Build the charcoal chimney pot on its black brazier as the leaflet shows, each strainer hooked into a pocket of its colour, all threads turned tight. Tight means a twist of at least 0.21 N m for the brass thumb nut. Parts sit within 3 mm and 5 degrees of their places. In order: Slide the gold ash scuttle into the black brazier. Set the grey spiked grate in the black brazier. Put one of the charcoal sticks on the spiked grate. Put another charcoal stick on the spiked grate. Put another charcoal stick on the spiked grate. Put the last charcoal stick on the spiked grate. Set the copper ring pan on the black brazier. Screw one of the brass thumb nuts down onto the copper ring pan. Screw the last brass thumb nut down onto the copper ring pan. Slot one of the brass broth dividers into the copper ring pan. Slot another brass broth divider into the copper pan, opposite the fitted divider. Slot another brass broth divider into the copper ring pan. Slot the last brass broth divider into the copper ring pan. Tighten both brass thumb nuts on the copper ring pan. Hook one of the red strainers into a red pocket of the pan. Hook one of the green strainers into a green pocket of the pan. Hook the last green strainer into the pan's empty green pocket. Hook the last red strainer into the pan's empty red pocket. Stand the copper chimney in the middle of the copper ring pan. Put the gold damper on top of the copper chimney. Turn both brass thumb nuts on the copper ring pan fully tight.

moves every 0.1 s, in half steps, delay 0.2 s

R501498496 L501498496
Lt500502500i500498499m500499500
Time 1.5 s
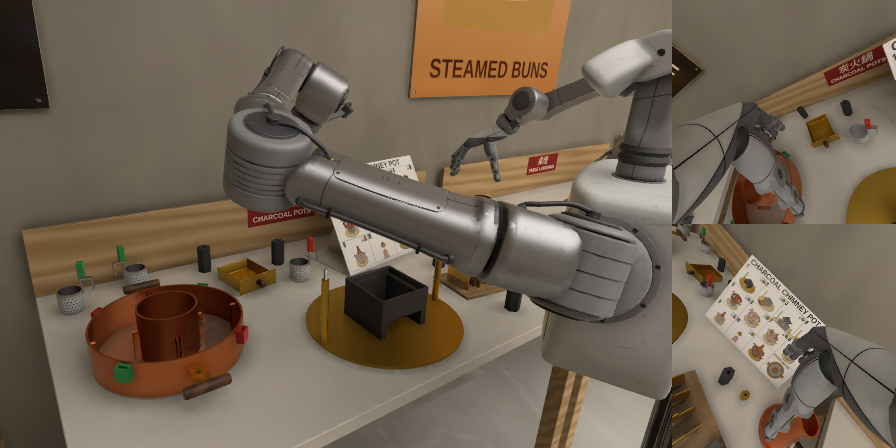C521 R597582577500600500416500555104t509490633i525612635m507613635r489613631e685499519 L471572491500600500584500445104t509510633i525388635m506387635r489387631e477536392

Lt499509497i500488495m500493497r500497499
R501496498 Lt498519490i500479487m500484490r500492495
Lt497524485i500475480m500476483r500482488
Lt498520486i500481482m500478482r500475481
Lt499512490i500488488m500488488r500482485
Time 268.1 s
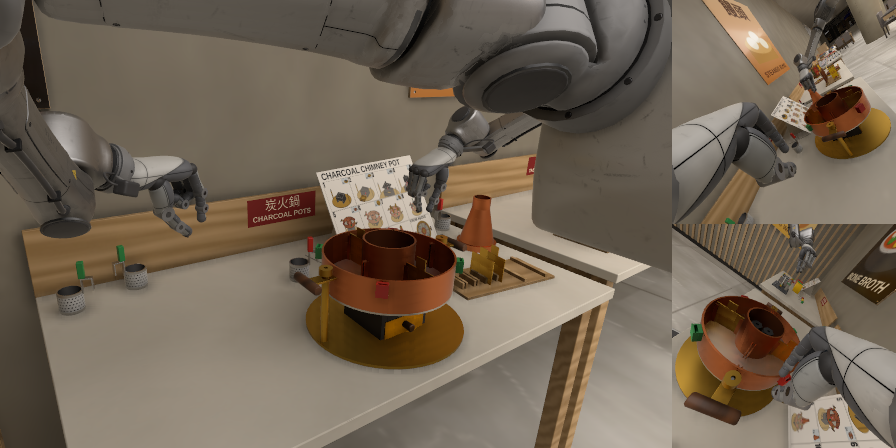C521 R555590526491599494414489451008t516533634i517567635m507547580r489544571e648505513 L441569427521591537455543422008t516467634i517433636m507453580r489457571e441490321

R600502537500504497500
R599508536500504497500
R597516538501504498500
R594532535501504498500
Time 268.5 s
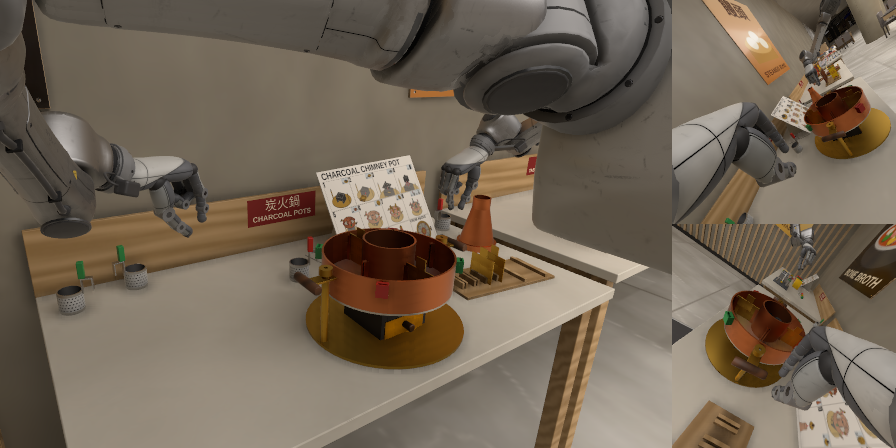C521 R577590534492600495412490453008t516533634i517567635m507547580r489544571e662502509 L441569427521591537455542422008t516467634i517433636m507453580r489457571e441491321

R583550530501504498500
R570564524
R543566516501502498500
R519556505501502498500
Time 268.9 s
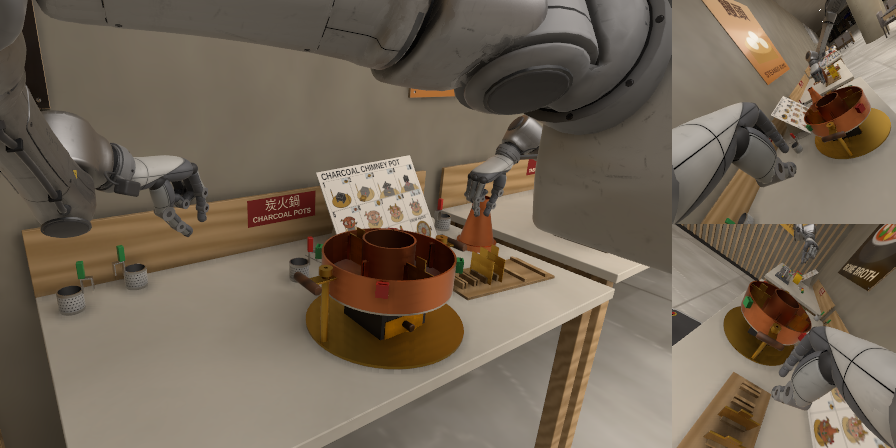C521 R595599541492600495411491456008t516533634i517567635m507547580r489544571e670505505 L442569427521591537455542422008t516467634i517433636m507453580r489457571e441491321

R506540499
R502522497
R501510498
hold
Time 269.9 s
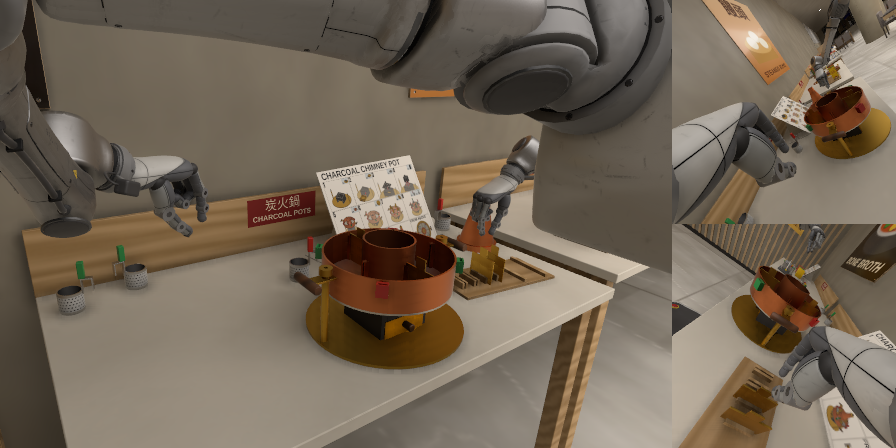C521 R600611543493600496410492457008t516533634i517567635m507547580r489544571e669514505 L441569428521591537455542422008t516467634i517433636m507453580r489457571e441491321

hold
R500498497
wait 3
R500522500
R500544500
R500554497
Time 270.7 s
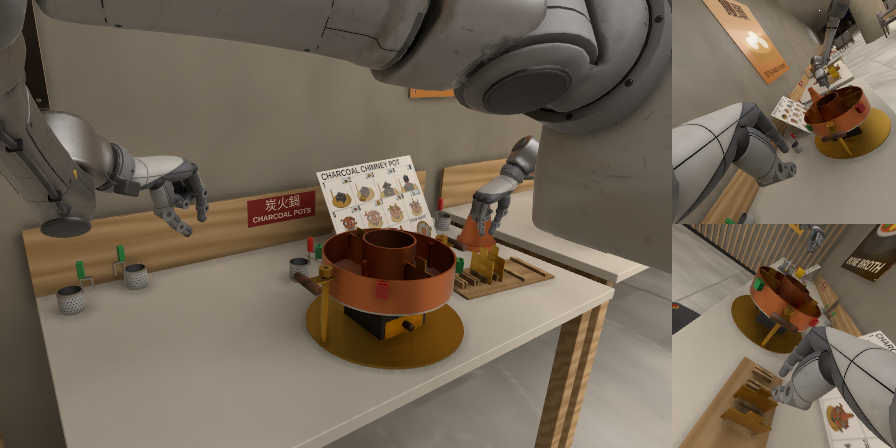C521 R599611543493600496410492457008t516533634i517567635m507547580r489544571e669514505 L441569428521591537455542422008t516467634i517433636m507453580r489457571e441491321

R498550499
R501544498
R501536498
R502520497
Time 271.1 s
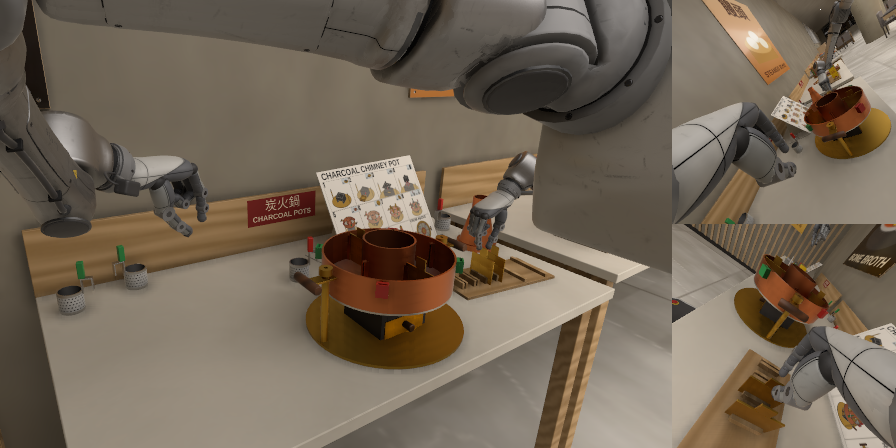C521 R599622543492600496410491457008t516533634i517567635m507547580r489544571e665522505 L441569428521591537455542422008t516467634i517433636m507453580r489457571e441491321

hold
hold
hold
Rt501504500i500497500
Rt501506500i500495500
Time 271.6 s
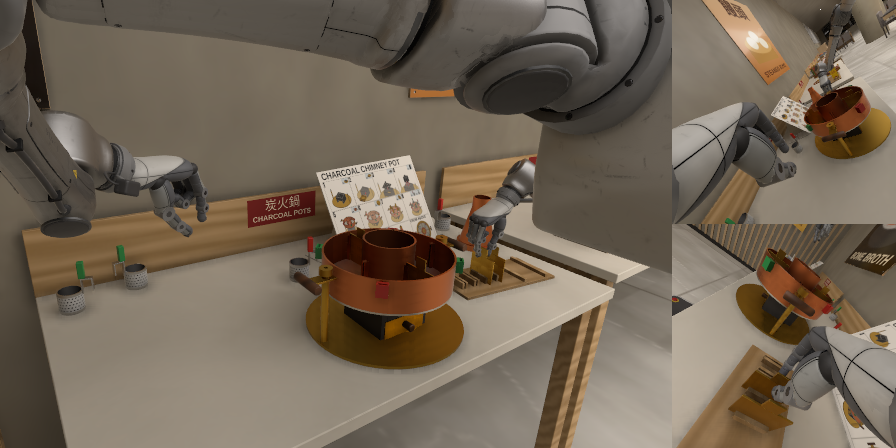C521 R599626543492600496410491457008t516533634i517567635m507547580r489544571e664526504 L441569428521591537455542422008t516467634i517433636m507453580r489457571e441491321

Ri500495500
Rt501505500i501495500
Rt501505500i501495500
Ri501495500
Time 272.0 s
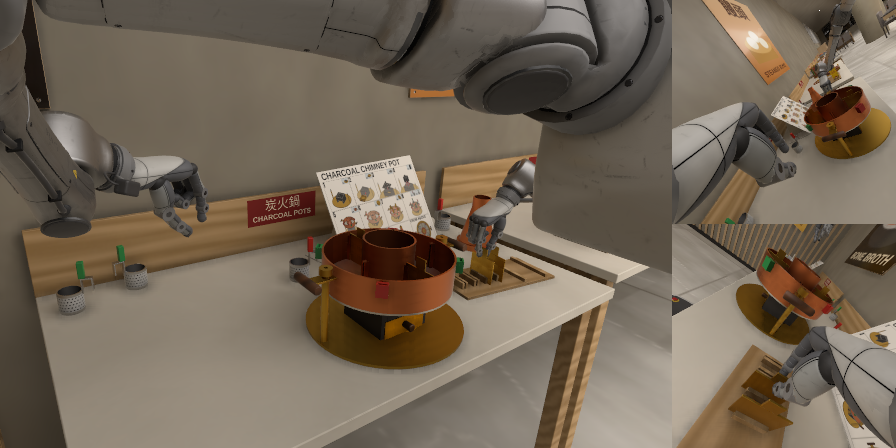C521 R599626543493600496410492457000t516538634i517563636m507547580r489544571e664526504 L441569428521591537455542422008t516467634i517433636m507453580r489457571e441491321

Rt501505500i500495500
Rt501506498i501493498
Rt502521491i504479490m500500498r500500498
Rt504534482i507466480m500500496r500500497
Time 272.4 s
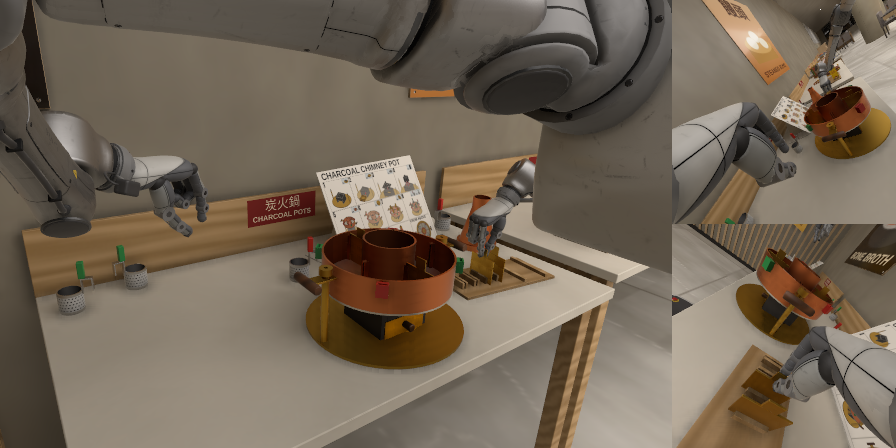C521 R599626543493600496410492457000t517543635i518559636m507547580r489544571e664526504 L441569428521591537455542422008t516467634i517433636m507453580r489457571e441491321

Rt505538479i508464477
Rt505537479i508463477m500500497r500500497
Rt505537479m500500497r500500497
Rt505537479m500500497
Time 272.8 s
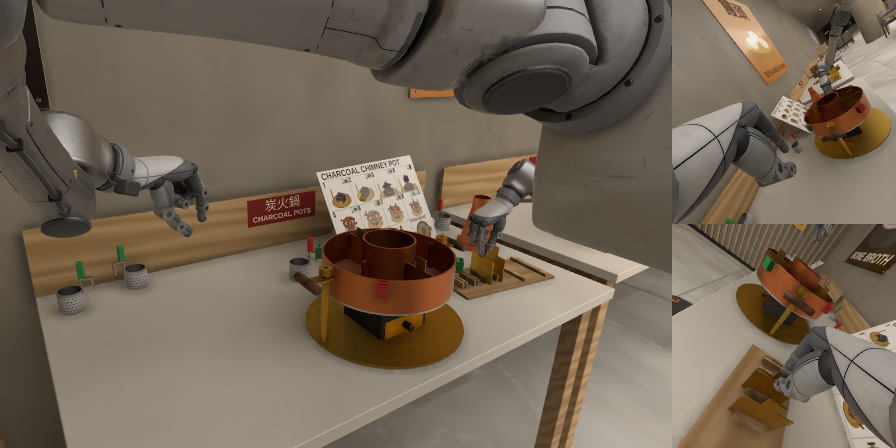C521 R599626543493600496410492457000t518545634i518557635m507547576r489544568e664526504 L441569428521591537455542422008t516467634i517433636m507453580r489457571e441491321

R501484498t504536480m500500497r500501497
R501462498t504536480m500500497r500501497
R497436498500506500500t504536480m500500497
R493416492500516500500t504537480m500500497r500501497e533432500
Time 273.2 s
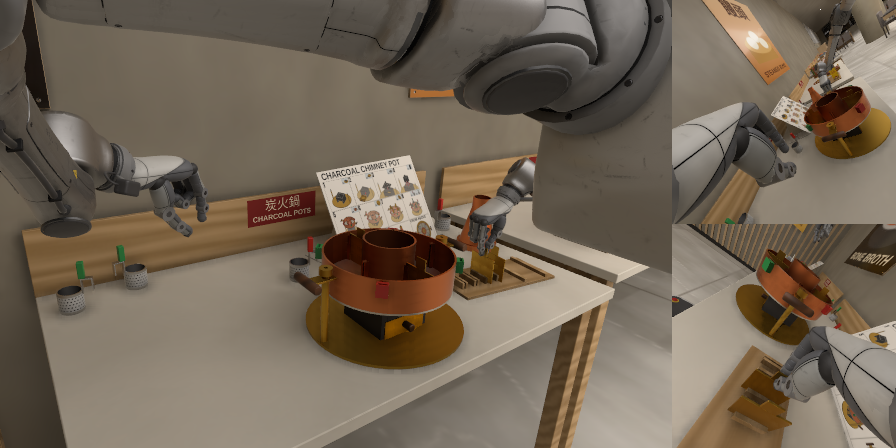C521 R599624543493600496410492457000t518545634i518557635m507547573r489544564e664525504 L441569428521591537455542422008t516467634i517433636m507453580r489457571e441491321

R485402486500526500500t504536480m500501497e538418497
R479396478500530500500t504536480r500501498e539418492
R468398473500530500500t504537480r500501499e533424490
R460404466499530502500t504537480m500501499e526434490 Le499502504
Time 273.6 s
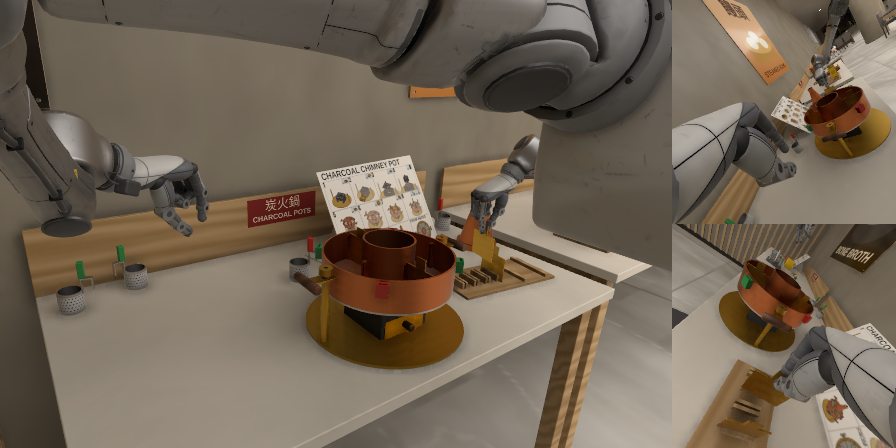C521 R597607541493600498405492469000t518545634i518557635m507548569r489545561e671511504 L442569428521591537455542422008t516467634i517433636m507453580r489457571e441490321

R450410461499530502500t504537480
R443416456499530502500t504536480
R437422451500530500500t504536480
R432432444500530500500t504536480
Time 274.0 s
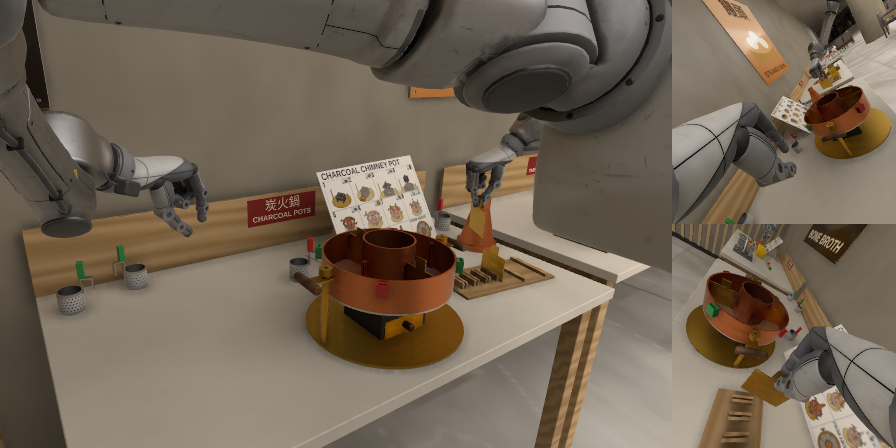C521 R587587534492600499401492491000t518545634i518557635m507549568r489546560e678495501 L441569428521591537455542422008t516467634i517433636m507453580r489457571e441490321

R424442441499530502500t504537480
R420450437497530500500t504536480
R421456439497528500500t504536480
R426460442499528502500t504536480e375394511
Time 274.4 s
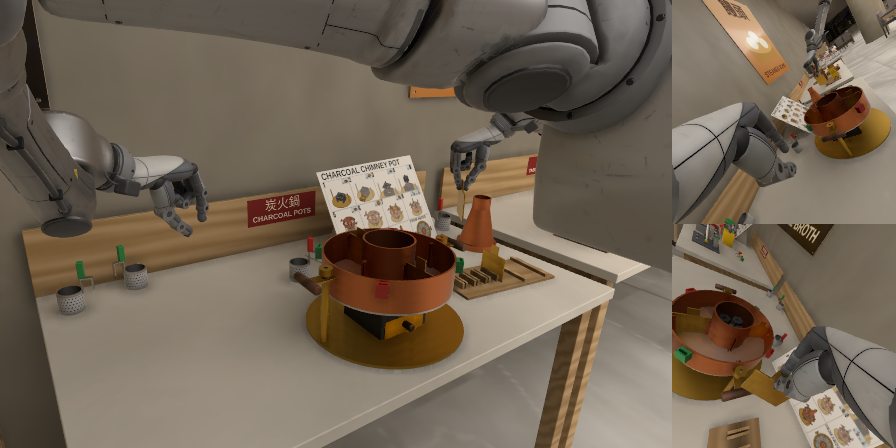C521 R574575524492600501401492511000t518545634i518557635m507549568r489546560e673480502 L442569428521591537455542422008t516467634i517433636m507453580r489457571e441490321

R427468443500528500500t504536480e385424507
R424476441501528498500t504536480e393454508
R425486437501530498500t504536480e393480510
R419492435500530500500t504536480e392500512
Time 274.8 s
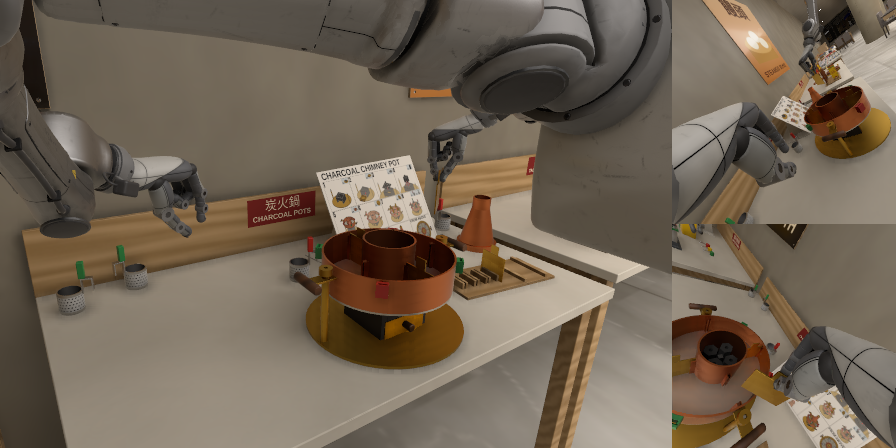C521 R555567510492600501406492534000t518545634i518557635m507549568r489546560e649460505 L441569427521591537455542422008t516467634i517433636m507453580r489457571e441490321

R416496432500530500500t504536480e392520512
R413498432502530501500t504536480e392536512
R413498430502530501500t504536480e393550510
R413498430500530500500t504536480e378544497
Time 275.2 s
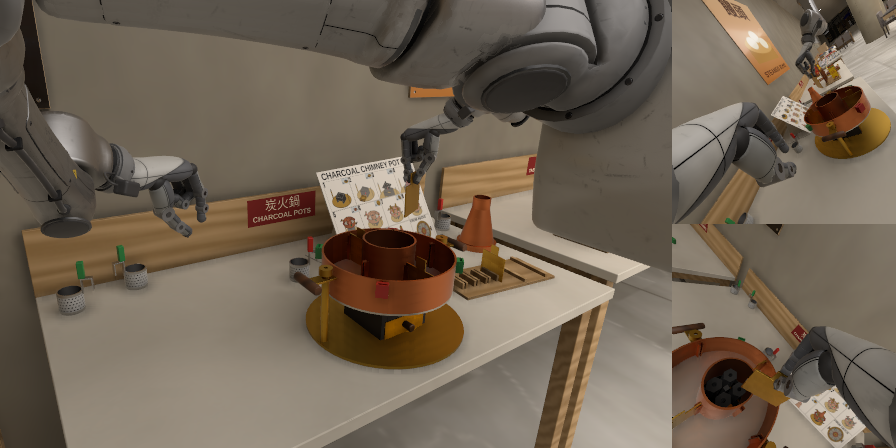C521 R538566497493600503416493554000t518545634i518557635m507549568r489546560e627458507 L441569428521591537455542422008t516467634i517433636m507453580r489457571e441490321

R416500429500530500500t504536480e366530480
R414508431502530501500t504536480e357520462
R419520435500530503500t504536480e364526453
R435536447499528502500t504536480
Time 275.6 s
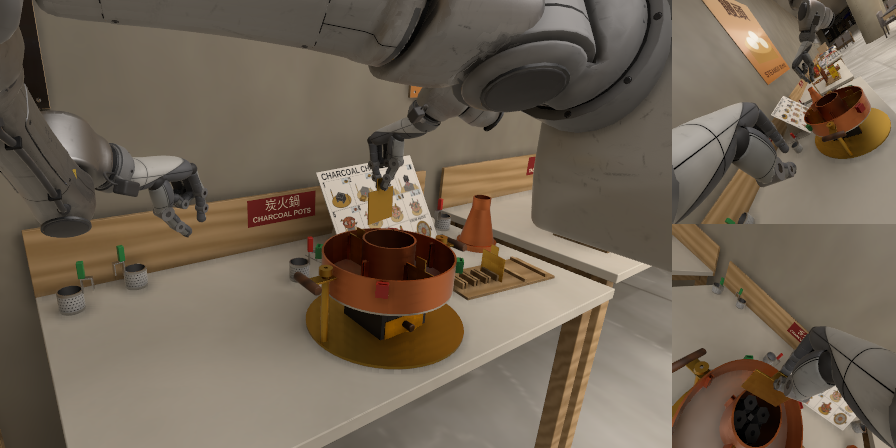C521 R522566485495600505428493569000t518545634i518557635m507549568r489546560e602464506 L441569428521591537455542422008t516467634i517433636m507453580r489457571e441490321

R455550463500522500500t504536480
R481552482502512501500t504536480
R496546495t504536480
R504534498t504536480e485530496
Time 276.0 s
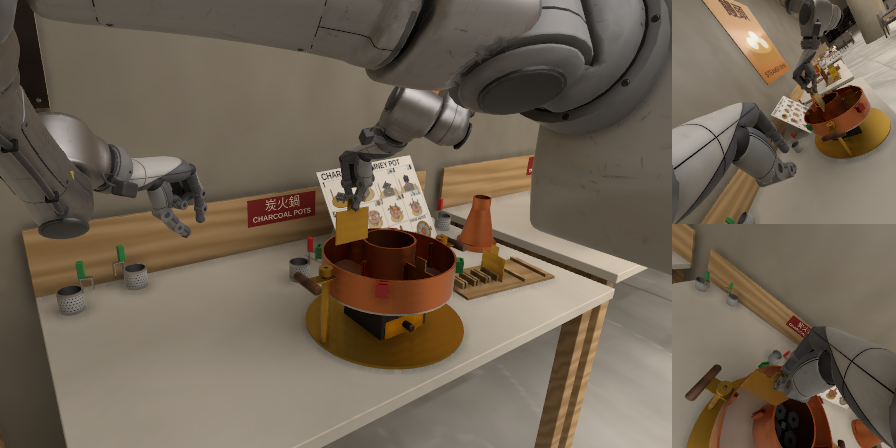C521 R507575473496600506444493583000t518545634i518557635m507549568r489546560e578472498 L441569427521591537455543422008t516467634i517433636m507453580r489457571e441490321

R504520501t504536480e493518499
R501508498t504536480e494510498
R502502497t504536480
R504502498t504536480
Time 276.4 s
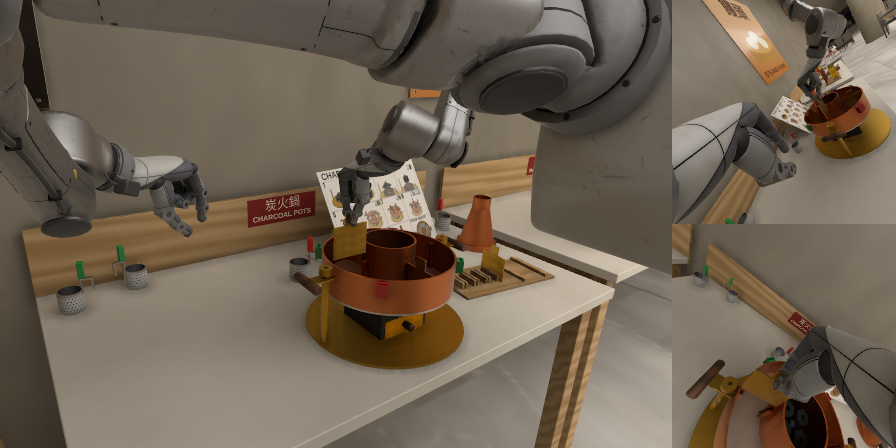C521 R507582473495600507445492583000t518545634i518557635m507549568r489546560e575479497 L441569428521591537455542422008t516467634i517433636m507453580r489457571e441490321

R504498501t504536480
Rt504536480
Rt504536480
Rt504536480
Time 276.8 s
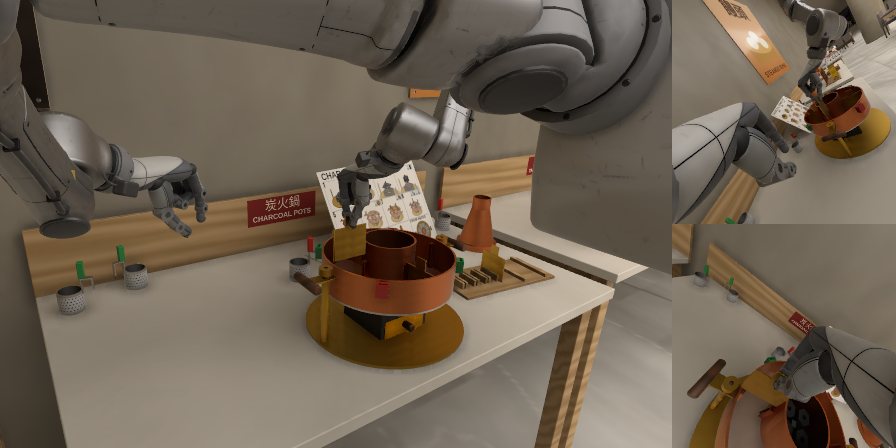C521 R506582473495600507444492583000t518545634i518557635m507549568r489546560e574480497 L441569427521591537455542422008t516467634i517433636m507453580r489457571e441490321

Rt504536480
Rt503536480
Rt503536480
Rt503536480
Rt503536480
Rt503536480
Rt503536480
R506500499t503536480
R510502500503502502500t503536480
R514504501t503536480
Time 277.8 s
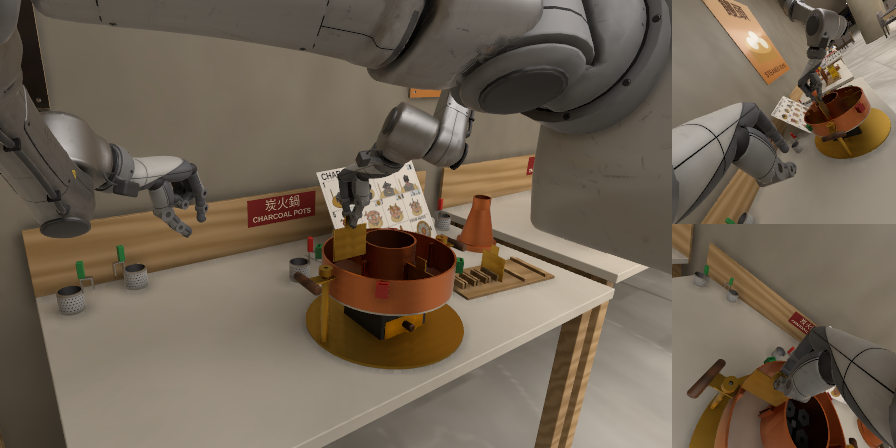C521 R506582473495600506444492583000t518545634i518557635m507549568r489546560e574480497 L441569427521591537455542422008t516467634i517433636m507453580r489457571e441490321

R513506500505500504500t503536480
R509506502t503536480
R504508501t503536480
R504508501t503536480
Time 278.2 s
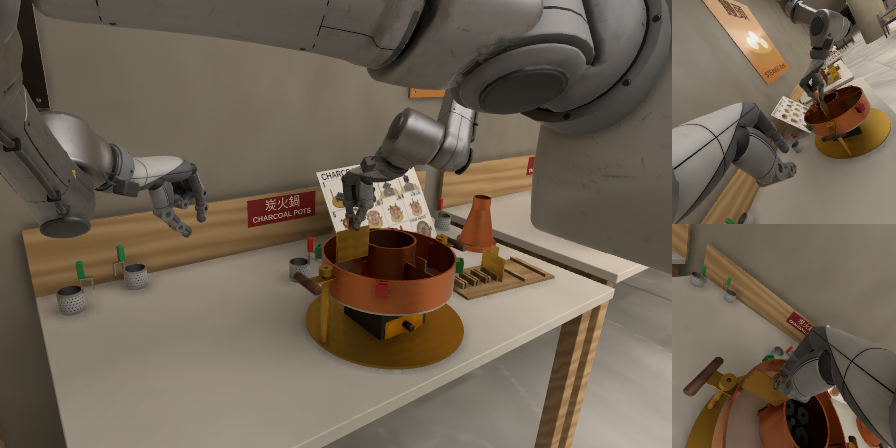C521 R508584473493599509445489583000t518545634i518557635m507549568r489546560e575481498 L441569427521591537455542422008t516467634i517433636m507453580r489457571e441490321

R504510498t503536480
R504510498t503536480
R503508500t503536480
R503508500t503536480
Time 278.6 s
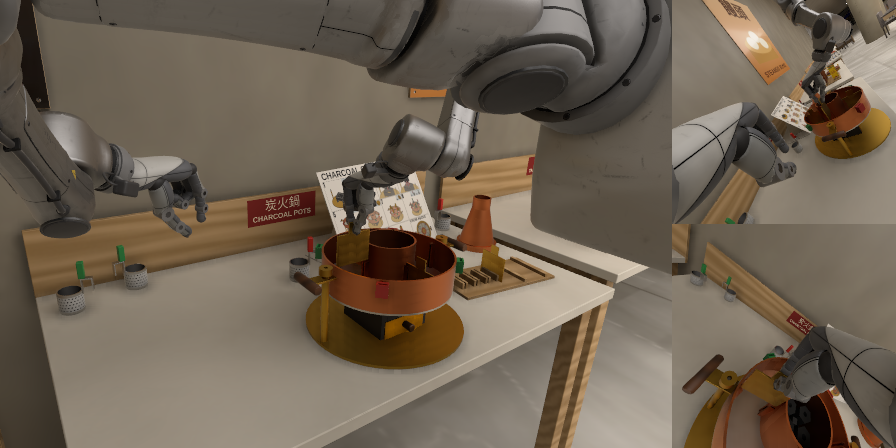C521 R508586473493599509445489583000t518545634i518557635m507549568r489546560e574484498 L441569427521591537455542422008t516467634i517433636m507453580r489457571e441490321

R503510500t503536480i508463476
Rt503536480
Rt503536480
R504498498t503536480
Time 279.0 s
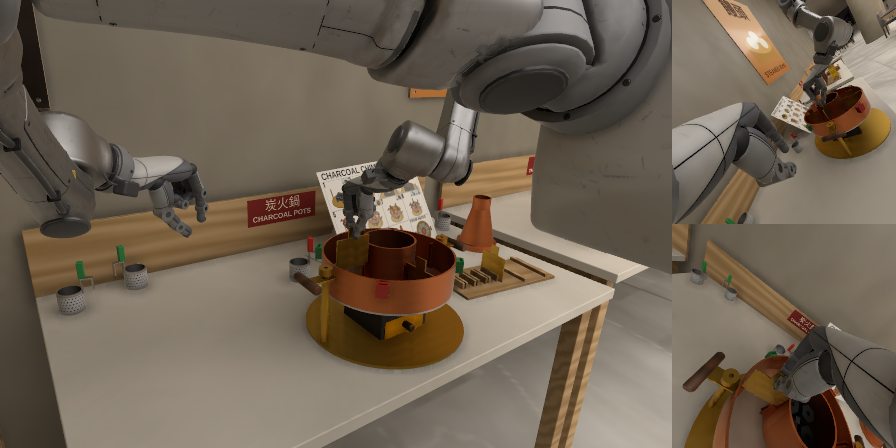C521 R508589473493599509445489583000t518545634i518557635m507549568r489546560e574486498 L441569427521591537455542422008t516467634i517433636m507453580r489457571e441490321

Rt503536480
Rt503536480
R503498500t503536480
R503510500t503536480
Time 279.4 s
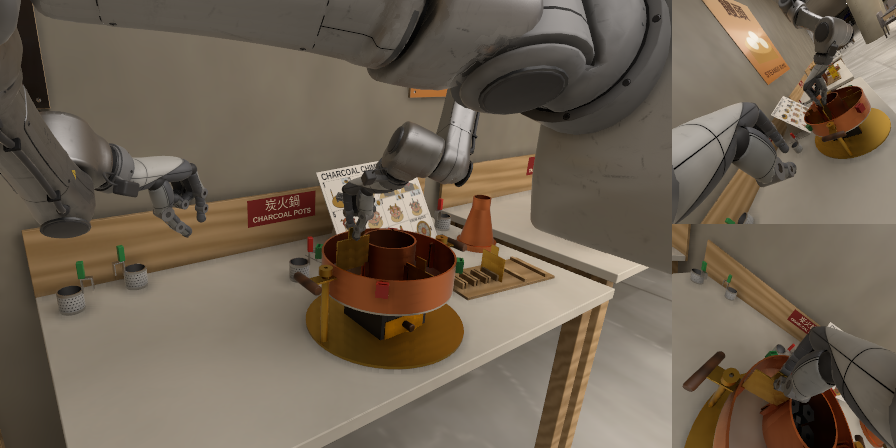C521 R508589473493599509445488583000t518545634i518557635m507549568r489546560e574487498 L441569427521591537455542422008t516467634i517433636m507453580r489457571e441490321

R503526500t503536480e507546508
R503538500t503536480e508560509
R503544500500502500500t503536480e500558503
R503542500t503536480e495542496
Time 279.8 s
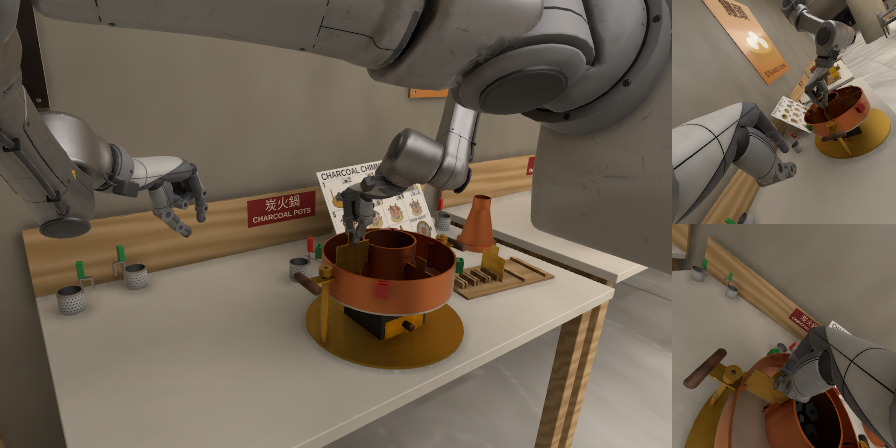C521 R508593473493599509445489583000t518545634i518557635m507549568r489546560e575490499 L441569427521591537455542422008t516467634i517433636m507453580r489457571e441490321

R503536500t503536480e494532495
R503518500t503536480e494518495
Rt503536480e497510498
Rt503536480
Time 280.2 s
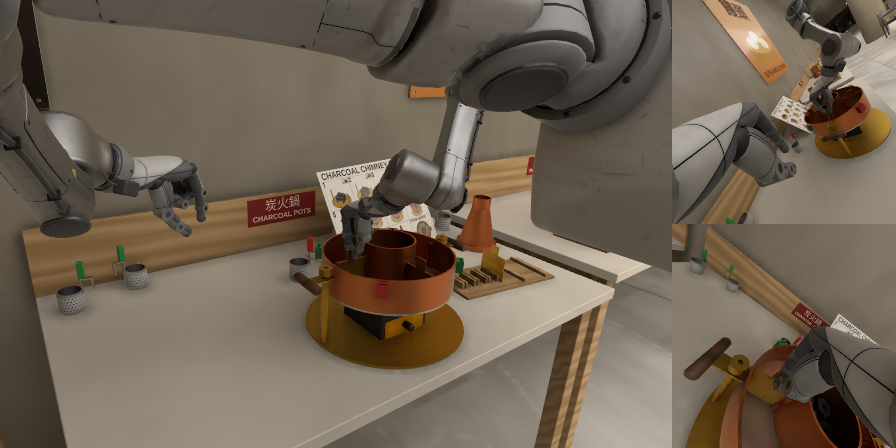C521 R508602474494599509446489583000t518545634i518557635m507549568r489546560e574500499 L441569427521591537455542422008t516467634i517433636m507453580r489457571e441490321

R503498500t503536480
R503498500t503536480
R503498500t502531484i507467481
R503500500t500514495i502485494
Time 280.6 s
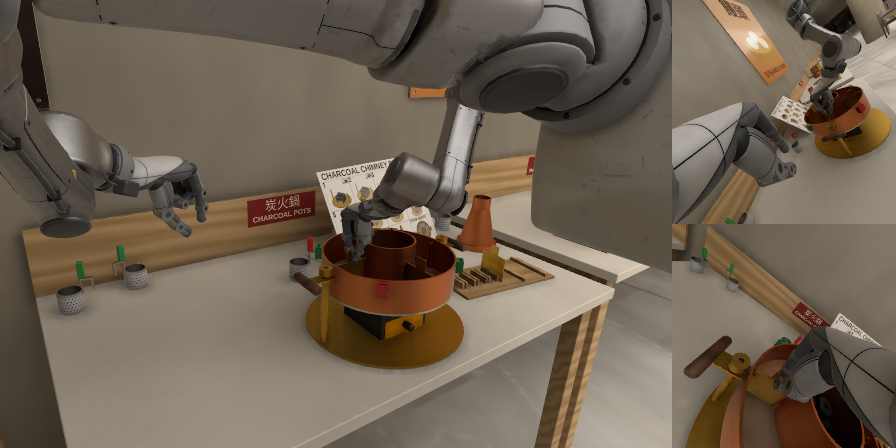C521 R508602474494599509446489583000t518545634i518557635m507549568r489546560e574501499 L441569427521591537455542422008t516467634i517433636m507453580r489457571e441490321

R503502500t500499500i500501500
R503502500
hold
Rt500500499i500500499
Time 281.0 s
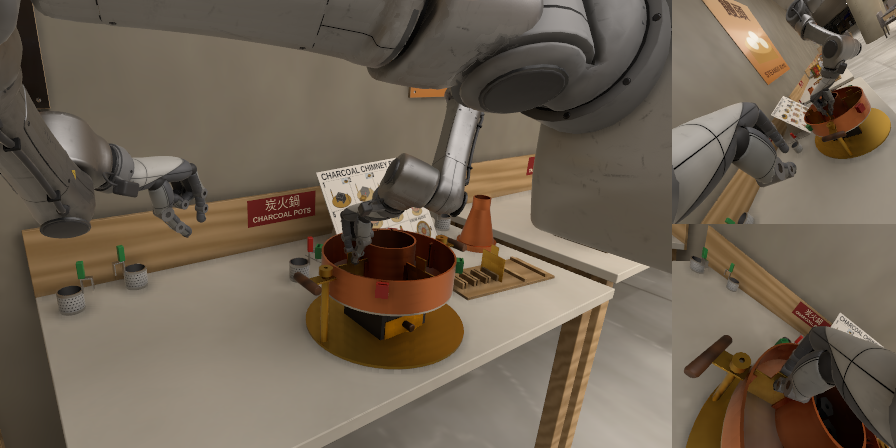C521 R508602474494599509446489583000t517543634i518558636m507549568r489546560e574501498 L441569427521591537455542422008t516467634i517433636m507453580r489457571e441490321

R503498500t500498500i500501500
R503484500t499494500i499506500m500500502r500499502
R504466498t499492500i499508500m500498504r500499505
R504460498t499495500i499506500m500498508r500497507e500470503
R503464500i500502500m500499504r500498507e500470503
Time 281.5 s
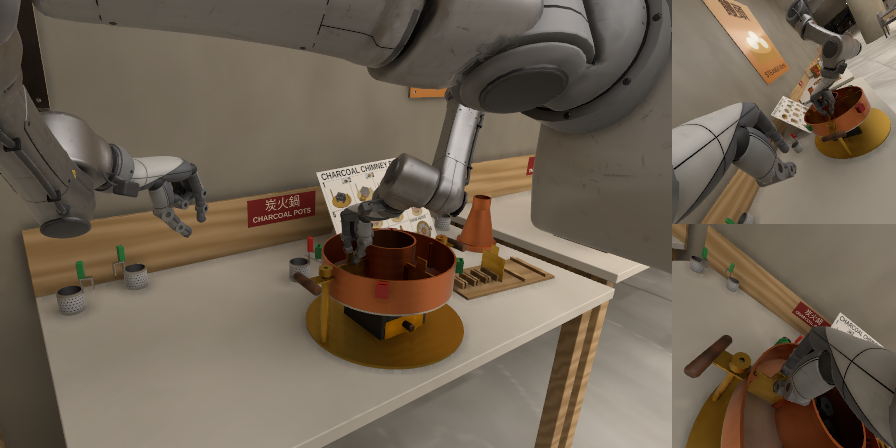C521 R508602474494599509446489583000t517541634i518560635m507549568r489546560e574501499 L441569427521591537455542422008t516467634i517433636m507453580r489457571e441490321

R503472500m500500502r500499505e502478501
R503482500i500499500m500500502r500500504e500486500
R503492500
R503494500
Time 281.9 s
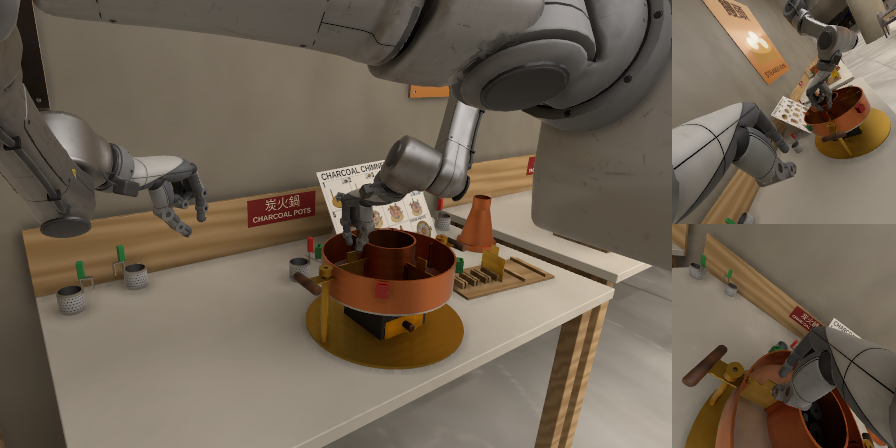C521 R508594474493599509446489583005t516535634i517566635m507547574r489543569e575495499 L441569427521591537455543422008t516467634i517433636m507453580r489457571e441490321

Rm500500502
Rm500500502
Rm500500502
Rm500500502
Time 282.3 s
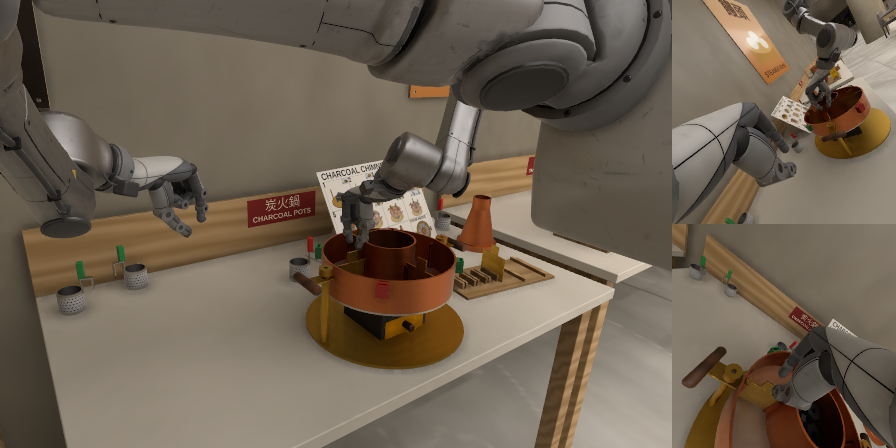C521 R508593474494599509446489583005t516535634i517566635m507547577r489543571e575494499 L441569427521591537455542422008t516467634i517433636m507453580r489457571e441490321

R503498500t500498500i500502500m500500502
R511482506502494501500
R525464514500486500500
R548458532500478500500i499501500e565452533
R572464548499472502500e596452542
R586474559497470500500e629472550
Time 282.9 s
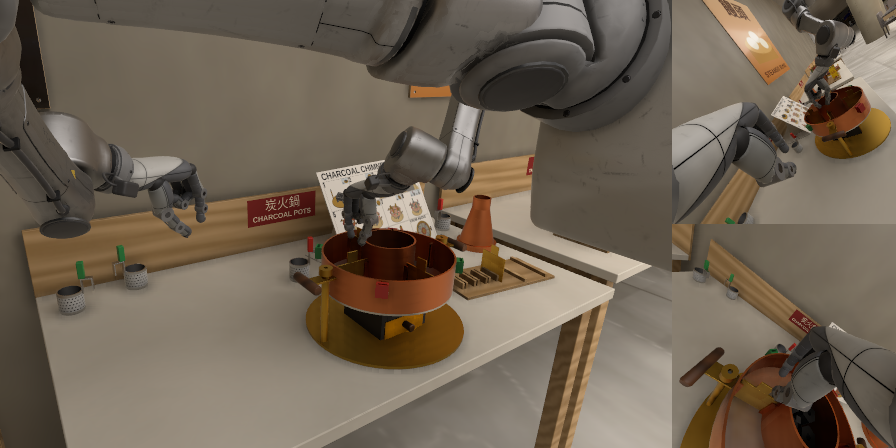C521 R510590475493599510442488581008t516533634i517567635m507547580r489543571e579490501 L441569427521590537455543422008t516467634i517433636m507453580r489457571e441490321

R592488564498468499500e652498550
R594496565498468499500e670518542
R592500564498468499500e668518525
R592500564498466499500e659504507
